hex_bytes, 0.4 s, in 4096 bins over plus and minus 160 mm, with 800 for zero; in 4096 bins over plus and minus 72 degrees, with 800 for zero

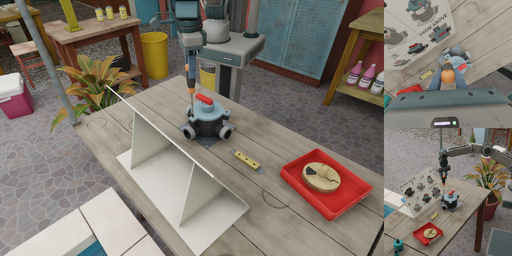R -13 315 636, 1 100 0, -22 0 97, 30. Camera 581, -2 65 76, 100 3 0

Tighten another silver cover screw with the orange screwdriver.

7EF8057FB801802DACD13
